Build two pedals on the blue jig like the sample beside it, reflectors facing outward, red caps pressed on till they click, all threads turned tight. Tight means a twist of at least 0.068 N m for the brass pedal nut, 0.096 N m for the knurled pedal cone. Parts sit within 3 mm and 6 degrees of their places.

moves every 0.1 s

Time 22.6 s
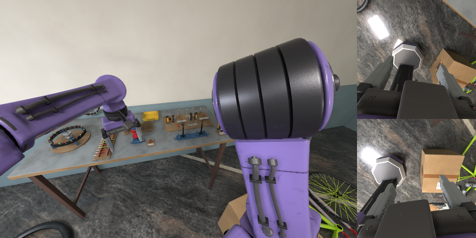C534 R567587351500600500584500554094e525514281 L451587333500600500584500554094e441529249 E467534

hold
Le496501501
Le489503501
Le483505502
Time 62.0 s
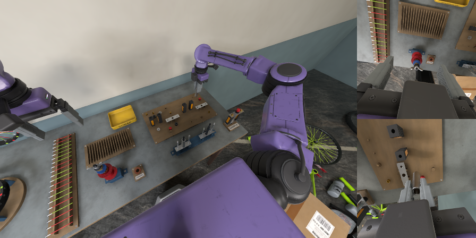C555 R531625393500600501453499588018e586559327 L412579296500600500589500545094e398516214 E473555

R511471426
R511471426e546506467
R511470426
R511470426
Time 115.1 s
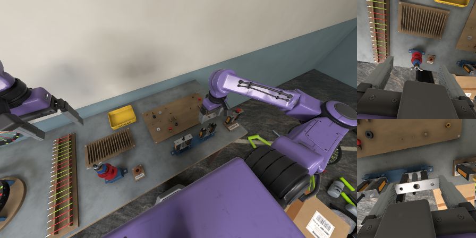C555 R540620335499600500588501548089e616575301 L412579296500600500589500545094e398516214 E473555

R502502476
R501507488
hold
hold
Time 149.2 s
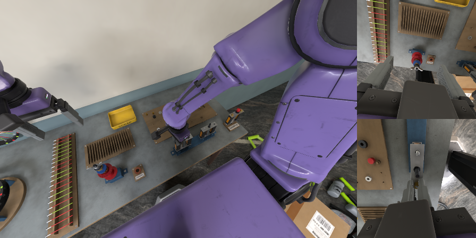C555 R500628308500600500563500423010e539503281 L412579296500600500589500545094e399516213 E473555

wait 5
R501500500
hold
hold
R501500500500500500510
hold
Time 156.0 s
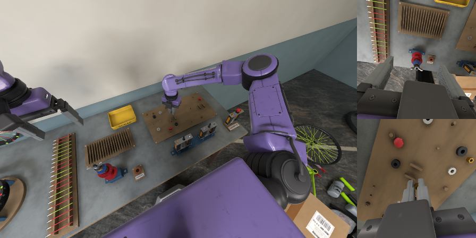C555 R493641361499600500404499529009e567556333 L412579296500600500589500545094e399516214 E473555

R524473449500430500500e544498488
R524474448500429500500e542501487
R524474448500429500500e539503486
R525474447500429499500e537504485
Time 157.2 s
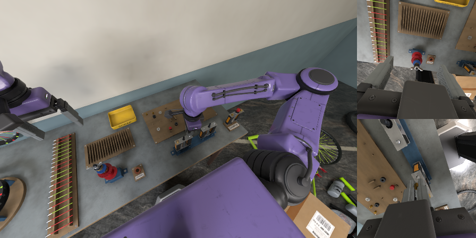C555 R514622316499600500524501403009e598559320 L412579296500600500589500545094e398516214 E473555

hold
R500503499
hold
hold
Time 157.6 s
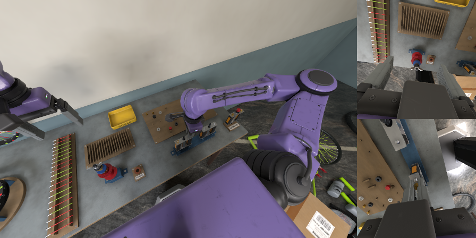C555 R515623315499600499528500404009e598560320 L412579296500600500589500545094e399516213 E473555

R501502501
R502504503
R502507503
R501508502
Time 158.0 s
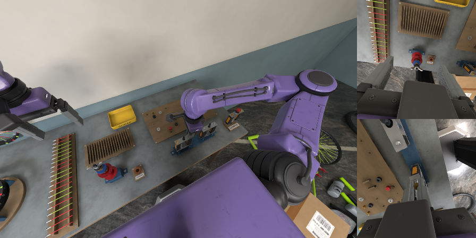C555 R515624315499600499528500404009e599560320 L412579296500600500589500545094e399516213 E473555

hold
R500503500
hold
hold
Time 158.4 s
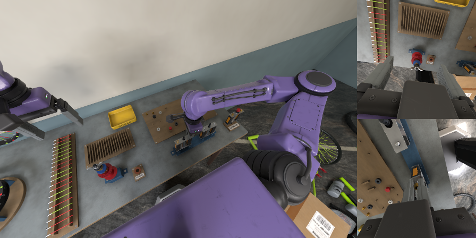C555 R515626316499600500528500404009e599561320 L412579296500600500589500545094e399516213 E473555

hold
R500504500
R500507500500504500500
R500507500500523500500
R500504500500546499500
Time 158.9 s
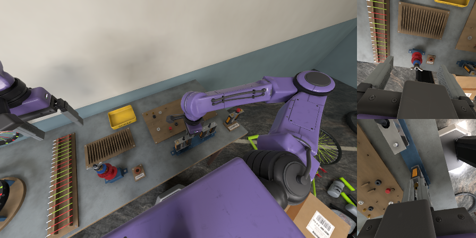C555 R515627316499600499522500402009e598561320 L412579296500600500589500545094e399516213 E473555

R500502499500564499500e498496501
R500501499500573499500
R500501499500576500500
R500501500500577500500
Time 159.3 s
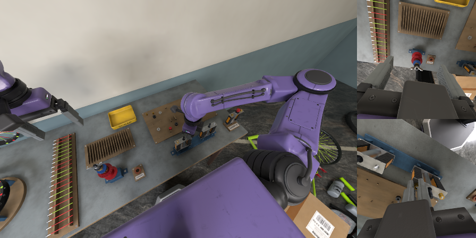C555 R515628315500600500450500413009e598560320 L412580296500600500589500545094e399516214 E473555

R500501500500578500500e497493499
R500501500500578499500
R500501500500578499500
R500501500500578499500
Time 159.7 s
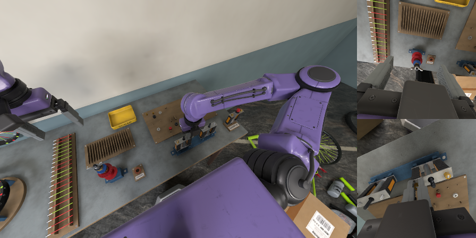C555 R515628315500600500402500480009e597557320 L412580296500600500589500545094e399516214 E473555

R500501501500578500500e496491499
R500501501500578500500
R500501501500578500500
R500501501499578499500e496488499
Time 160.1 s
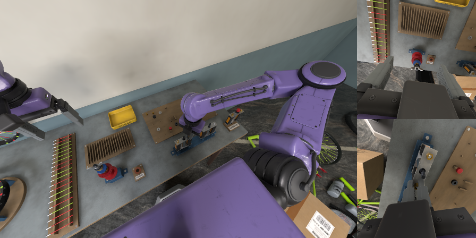C555 R515628315499600500421499561009e597553319 L412580296500600500589500545094e399516214 E473555

R500501501499578499500
R500501501499578499500
R501501501500578499500e496487498
R501501501500578500500
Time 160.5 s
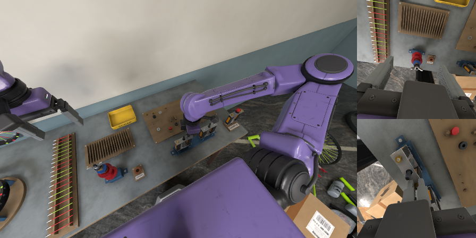C555 R514628316500600500484500599009e595548319 L412579296500600500589500545094e399516214 E473555

R501501501500577500500
R501501501500577500500
R501501500500578499500e492481496
R501501500499578499500
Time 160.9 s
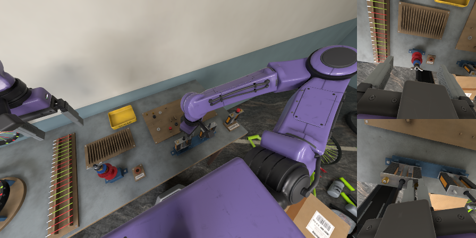C555 R515628316499600500572500570009e593543317 L412579296500600500589500545094e399516214 E473555

R501501500499578500500
R501501500500578500500e490476492
R501501500500578499500
R501501500500578499500e485473490
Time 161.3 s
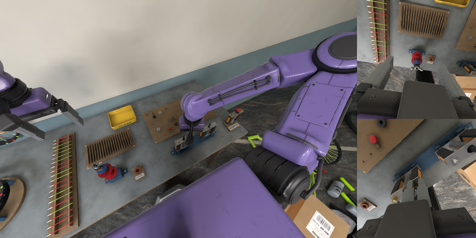C555 R515628316500600500600500491009e590535315 L412579296500600500589500545094e399516214 E473555

R501501500500578500500
R501501500500574500500e483472487
R501501500500554500500
hold
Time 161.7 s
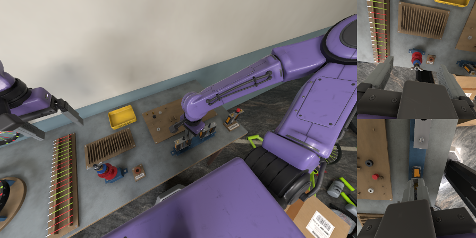C555 R515628316499600500569500427009e585527311 L412579296500600500589500545094e399516214 E473555

hold
R500501500500504500500
hold
hold
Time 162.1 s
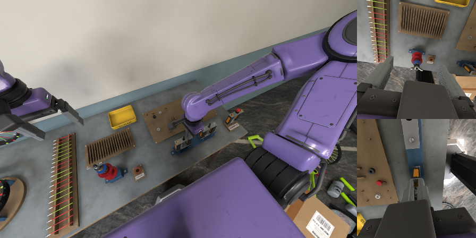C555 R515628316499600500555500416009e584525310 L412580296500600500589500545094e399516214 E473555

hold
R500501500500499500510
R500501500500499500507
hold
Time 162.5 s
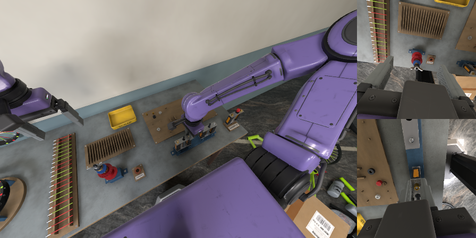C555 R515628316500600500555500416016e584525310 L412580296500600500589500545094e399516213 E473555

hold
R500499500500496500500
R500499500500476500500e508511505
R500499500500452500500
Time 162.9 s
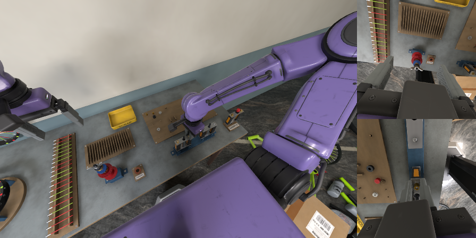C555 R515628316500600500565500424016e585526311 L412580296500600500589500545094e399516214 E473555

R500500500500434500500e518528513
R500500500500425500500
R500500500500423500500e517531512
R499499500500421500500
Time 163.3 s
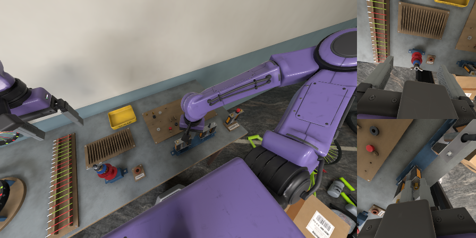C555 R515628315500600500600500494016e589534314 L412579296500600500589500545094e398516213 E473555

R499499500500421500500e513529510
R499499500500421501500
R500500500500421501500
R501500500500421500500e508520505
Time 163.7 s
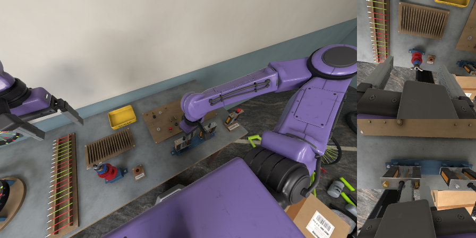C555 R515628316499600500569501573016e593543317 L412579296500600500589500545094e399516213 E473555

R500500500500421500500
R500500500500421500500
R499500500500421501500e505517504
R500500500500421501500
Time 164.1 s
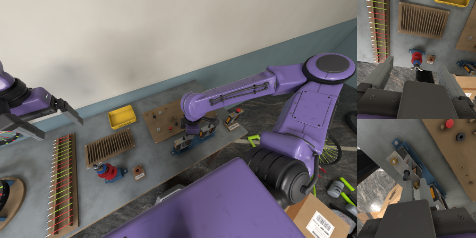C555 R515628316500600500489500599016e595548318 L412579296500600500589500545094e399516213 E473555

R500500500500421501500
R500500500500421500500e505514503
R500500500501421500500
R500500500500421500500
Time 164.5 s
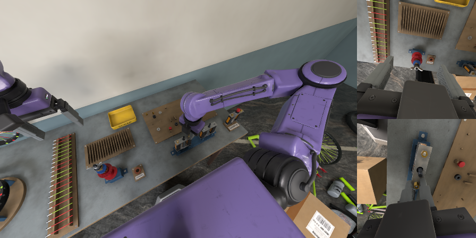C555 R515628316500600500423500564016e596553319 L412579296500600500589500545094e398516213 E473555

R500500500500420501500
R500500500500420501500e504512501
R500500500500420501500
R500500499500421501500
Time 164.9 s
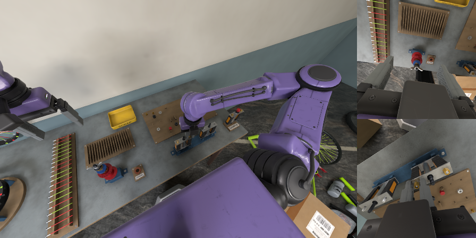C555 R515628316500600499404500471016e597556320 L412579296500600500589500545094e399516213 E473555

R500500500500421501500
R500500500500425501500e502511501
R500500500501445500500
R501500500501468500500
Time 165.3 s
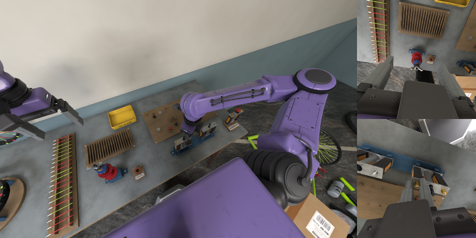C555 R515628316500600500445499417016e598559320 L412580296500600500589500545094e399516214 E473555

hold
hold
hold
hold
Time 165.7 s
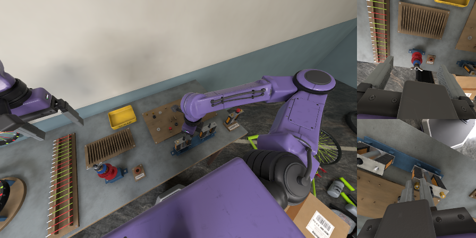C555 R515628316500600500455500411016e598560320 L412580296500600500589500545094e399516214 E473555

R500500500499500500484
hold
hold
R500500500
R500500500500504500500
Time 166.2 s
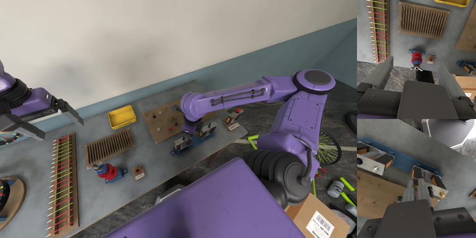C555 R515628316500600499455499411009e598560320 L412580296500600500589500545094e399516214 E473555

R500500500500525500500
R500500500500548500500
R500500500500566500500
R500500500500575499500e499491499
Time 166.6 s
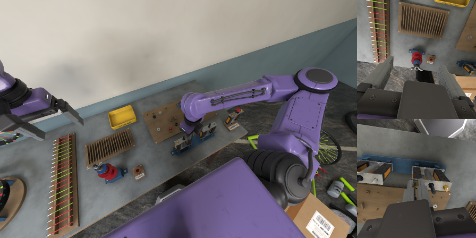C555 R515628316500600500430499428009e598558320 L412580296500600500589500545094e399516214 E473555

R500500500500578499500
R500500500500579499500
R500500500500579499500e497491500
R500500500500579500500
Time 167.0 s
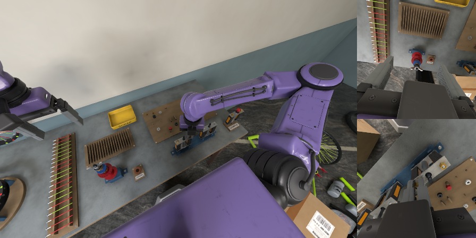C555 R515627315500600500401500516009e597555320 L412579296500600500589500545094e399516214 E473555

R501500500500580500500
R501500500500580500500
R501500501500580499500e497488498
R501500501499579499500
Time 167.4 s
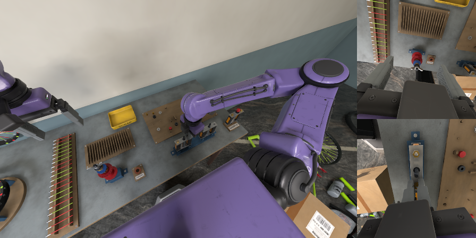C555 R515628315499600500449500586009e596551319 L412580296500600500589500545094e399516214 E473555

R501500501499579499500
R501500500500579499500e495483497
R501500500500580499500
R501500500500580499500e494483496
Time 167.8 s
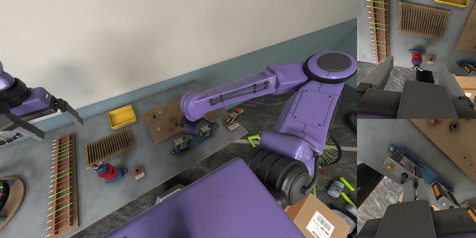C555 R515628316500600500533500594009e595546318 L412579296500600500589500545094e399516214 E473555

R501500500500580500500
R501500500500579500500e493480494
R501500500500579500500
R501500500500579499500e489476493
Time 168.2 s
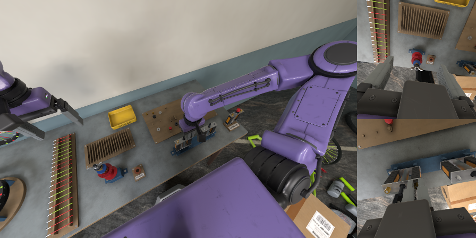C555 R515628316499600500589501545009e592540316 L412579296500600500589500545094e399516214 E473555

R500500500499580499500
R500500500499580499500e486473490
R500500500500580500500e484471488
R500500500500575500500
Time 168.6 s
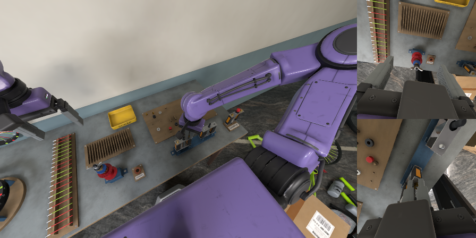C555 R515628316500600499587500451009e588531313 L412579296500600500589500545094e399516213 E473555

R500500500500555500500e487478490
R500500500500532500500
hold
hold
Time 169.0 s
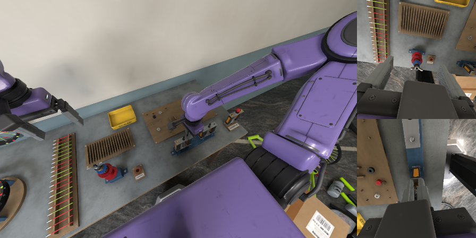C555 R515628316499600500555500416009e584526311 L412580296500600500589500545094e399516214 E473555

hold
hold
R500500500500500500510
R500500500500500500507
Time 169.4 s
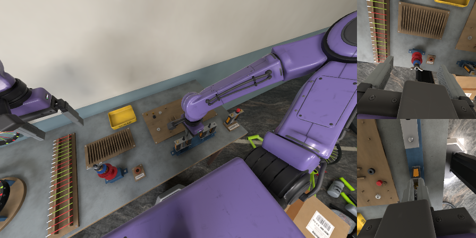C555 R515628316499600500554500416019e584526311 L412580296500600500589500545094e399516214 E473555

hold
hold
R500500500500496500500
R500500500500475500500e507511505
